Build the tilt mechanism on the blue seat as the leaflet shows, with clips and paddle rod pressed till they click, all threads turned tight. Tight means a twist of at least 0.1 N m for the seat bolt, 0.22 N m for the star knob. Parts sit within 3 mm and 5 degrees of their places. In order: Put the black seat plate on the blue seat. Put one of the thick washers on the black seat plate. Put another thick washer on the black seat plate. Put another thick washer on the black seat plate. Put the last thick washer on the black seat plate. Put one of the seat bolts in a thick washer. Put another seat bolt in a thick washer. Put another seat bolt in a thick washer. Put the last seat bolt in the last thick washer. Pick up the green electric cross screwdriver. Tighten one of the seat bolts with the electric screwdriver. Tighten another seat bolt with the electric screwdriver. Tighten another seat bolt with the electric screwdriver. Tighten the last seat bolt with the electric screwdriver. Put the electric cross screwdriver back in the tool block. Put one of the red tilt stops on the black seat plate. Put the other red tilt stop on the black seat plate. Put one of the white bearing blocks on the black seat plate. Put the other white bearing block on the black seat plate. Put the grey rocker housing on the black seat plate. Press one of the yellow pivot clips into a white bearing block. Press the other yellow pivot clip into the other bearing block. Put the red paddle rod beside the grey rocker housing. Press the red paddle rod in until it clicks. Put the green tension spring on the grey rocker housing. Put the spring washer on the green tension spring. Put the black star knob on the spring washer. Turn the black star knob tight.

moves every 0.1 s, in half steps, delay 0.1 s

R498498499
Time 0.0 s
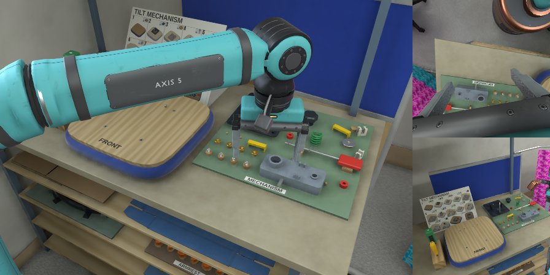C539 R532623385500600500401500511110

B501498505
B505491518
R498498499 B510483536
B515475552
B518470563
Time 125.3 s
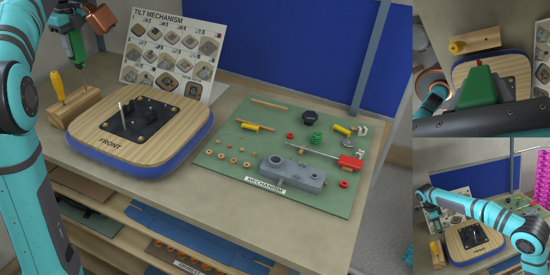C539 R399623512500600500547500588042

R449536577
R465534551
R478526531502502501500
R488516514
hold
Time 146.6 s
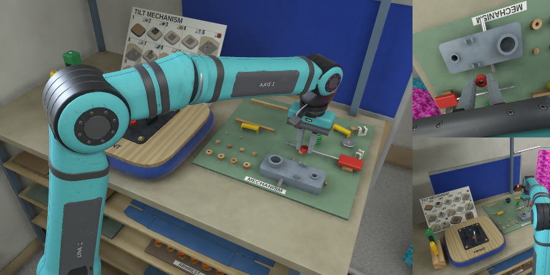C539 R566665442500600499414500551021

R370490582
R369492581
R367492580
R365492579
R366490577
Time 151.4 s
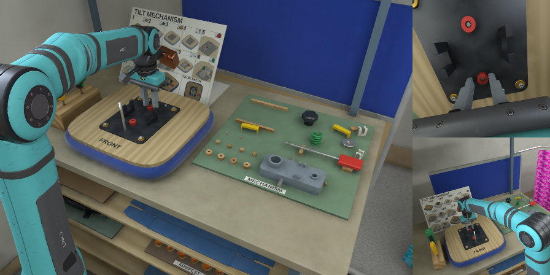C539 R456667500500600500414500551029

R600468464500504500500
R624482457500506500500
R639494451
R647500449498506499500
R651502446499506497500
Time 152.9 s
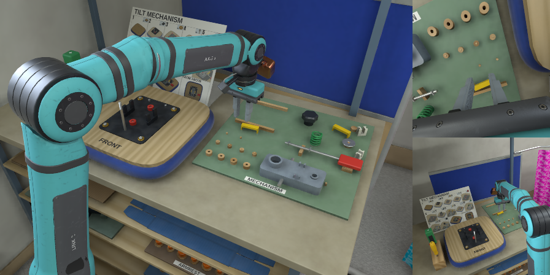C539 R536665475500600500420500560029

R651504446501506498500
R651504446500506500500
R651504446500506500500
R651504446
R651506446499506497500
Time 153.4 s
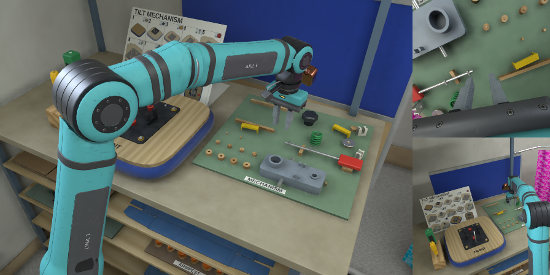C539 R565666465499600500422499563029

R651506446499506497500
R651506446499506497500
R651504446501506498500
R648506447500506500500
R637510450500506500500
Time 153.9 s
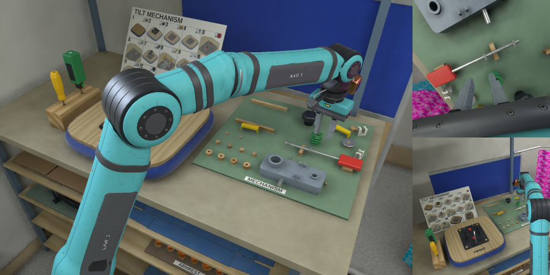C539 R594668456500600500425500566029

R620516457
R592518466
R561518477499502497500
R534512484
R516506493
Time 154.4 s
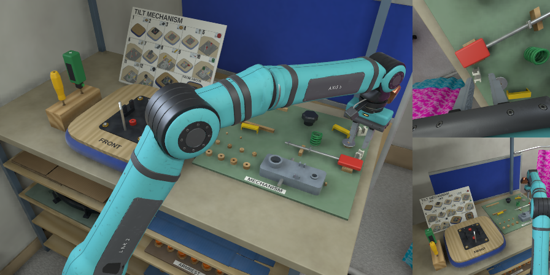C539 R615671449500600500427500568029

hold
hold
hold
hold
R499508497
R499520497
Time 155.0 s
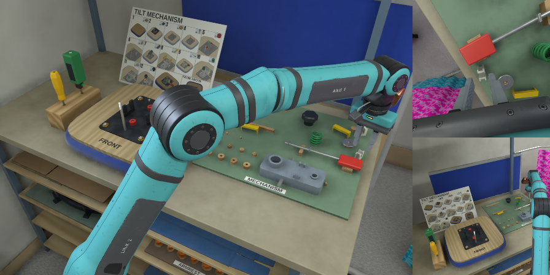C539 R616672448501600500427501568029

R499536497
R498544499500502500500
R498542499
R498532499
hold
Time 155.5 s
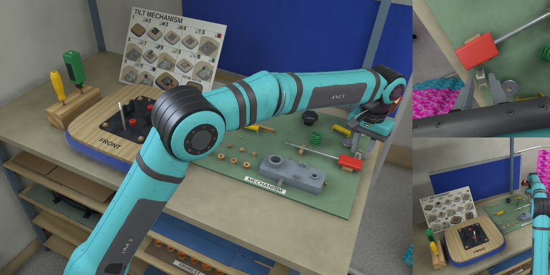C539 R616679448500600500427501569029

hold
hold
R499498497502500501480
hold
hold
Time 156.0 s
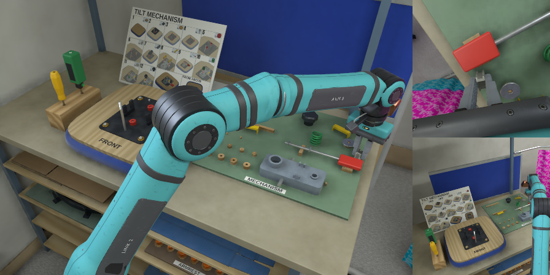C539 R616681448500600500427500569014

hold
hold
R498498499500500500494
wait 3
R498488499500500500504
R496474498
R491450500
R483430502
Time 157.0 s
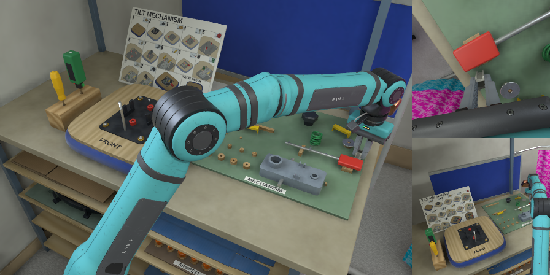C539 R616679449500600500427500569014

R459422507500498500500
R434424516
R402440524500496500500
R378456531500496500500
R363470534500494500500
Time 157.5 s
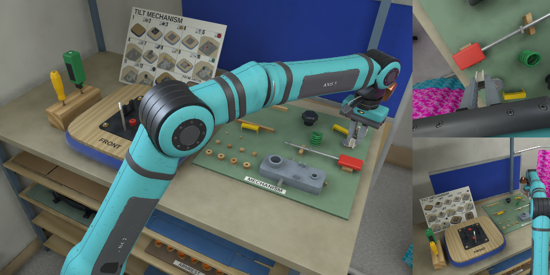C539 R605667451500600500427500568014

R353478538500494500500
R349480538500494500500
R349482538502494501500
R349482538502494501500
R349482538
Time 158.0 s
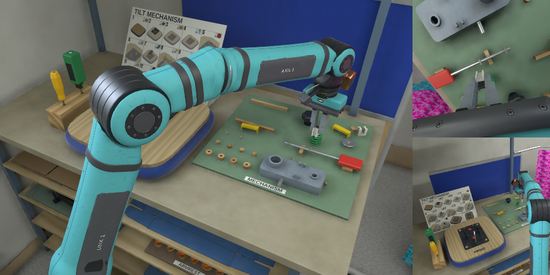C539 R578663459501600500424501565014

R349482538502496501500
R348482539500494500500
R349482538
R349482538500494500500
R349482538502494501500
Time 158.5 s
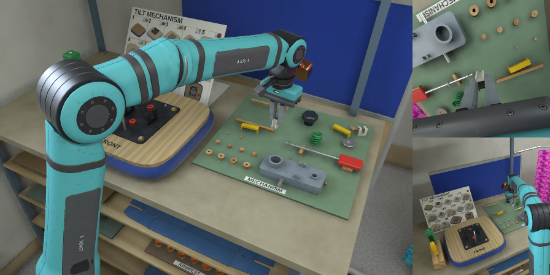C539 R549660466501600500422501562014

R349482538
R349482538501494503500
R349482538
R349482538499494502500
R349482538
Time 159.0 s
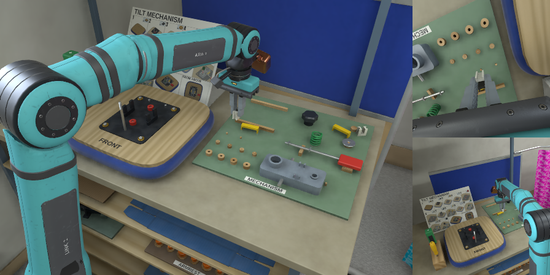C539 R520657474501600500419501559014

R349482538502494501500
R348482539502494501500
R348482539502494501500
R348482539
R348484539501494503500
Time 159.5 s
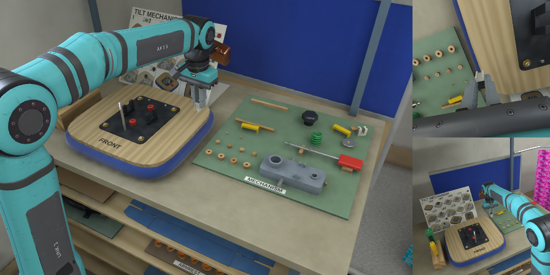C539 R494655481501600500417501556014

R349486538
R348486539502494501500
R348490539500494500500
R350494540
R353498538499494502500
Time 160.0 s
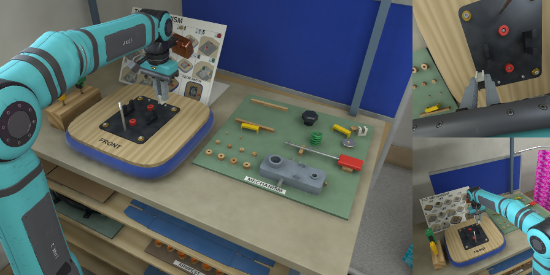C539 R462652489501600500415501553014

R370504533
R391508529501496503500
R423512519
R450514511
R472510505
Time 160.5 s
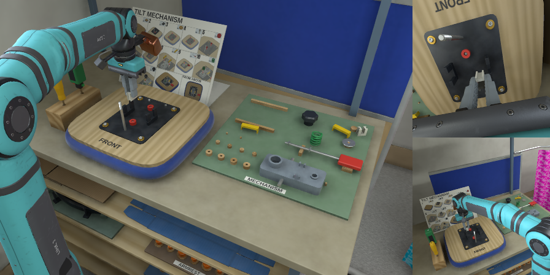C539 R440654495500600500414501551014

hold
hold
R498498499
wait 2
R501502498500498500500
R500508500
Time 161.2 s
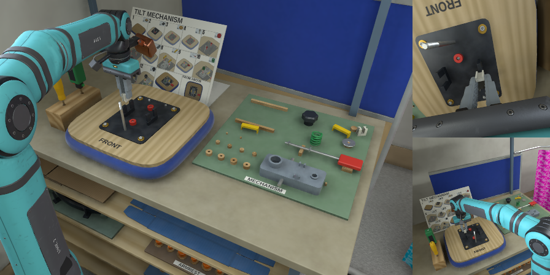C539 R437655495500600500414500551014

R500512500
R498514499
R499512497
R499510497
R499506497
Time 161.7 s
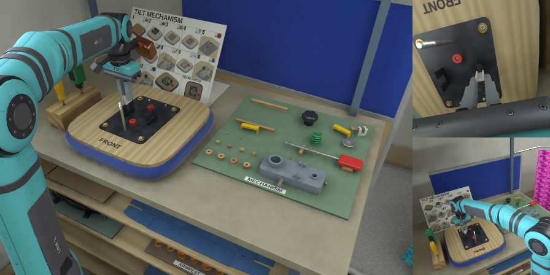C539 R437657496500600500413500550014

hold
hold
hold
R497502496
hold
hold
R497502496500500500500
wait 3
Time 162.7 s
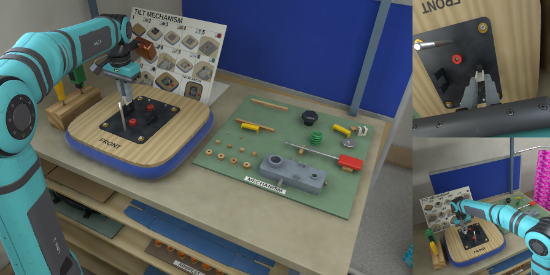C539 R437658495500600500413500550014

hold
R499504497
R501514498
R501526498
R500532500
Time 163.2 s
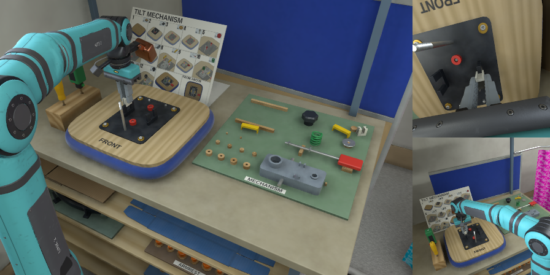C539 R437660495500600500413500550014

R500530500
R500522500
hold
R501506498
hold
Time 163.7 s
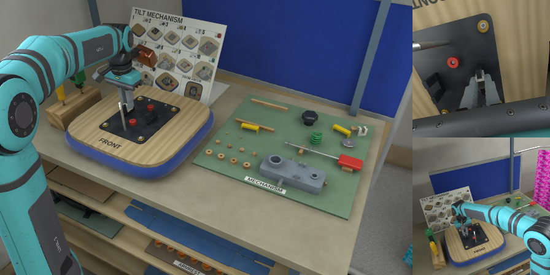C539 R437665496500600500413500550014

hold
R501500498500500500510
R501500498500500500508
hold
hold
R497494496
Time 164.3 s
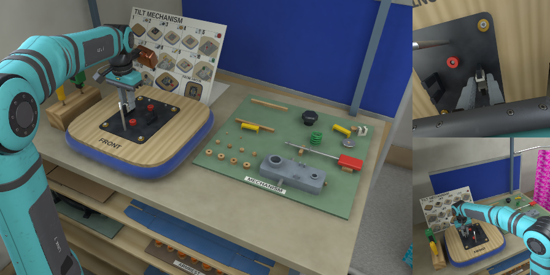C539 R438665496500600500413500550022

R497486496
R499476497
R505458498500498500500
R515444497500494500500
R540440494500486500500
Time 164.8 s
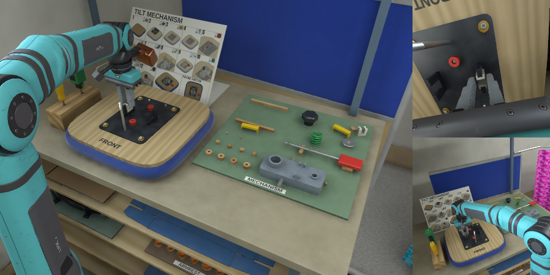C539 R438662495500600500413500550022

R567444491500478500500
R600464489500468500500
R622482485500460500506
R639500483501454498500
R647506483501452498500
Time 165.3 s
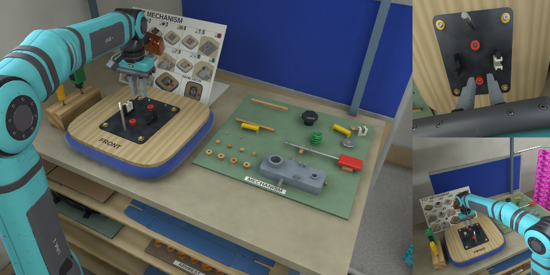C539 R454654494500600500406500533028

R649508482501452498500
R651510483501452498500
R651510483500452500500
R651510483500450500500
R649510482501450498500
